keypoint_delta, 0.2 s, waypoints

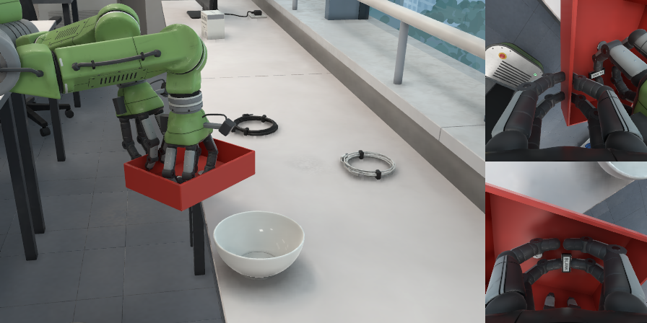R -89 486 952, 6 100 -3, -38 0 -93, 3, tips 18 -15 128, 18 4 126, -18 14 130, -18 -14 130. L -169 457 999, 23 95 -21, 73 -31 -61, 0, tips 18 6 146, 18 -8 145, -18 -8 145, -18 6 146. Camera 565, 0 42 91, 100 -1 0

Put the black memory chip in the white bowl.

R499478500503499505499499496t500501499i500499499m500489494r500512494 L500500500500499500500499500t500474484i500535477m500535477r500464473
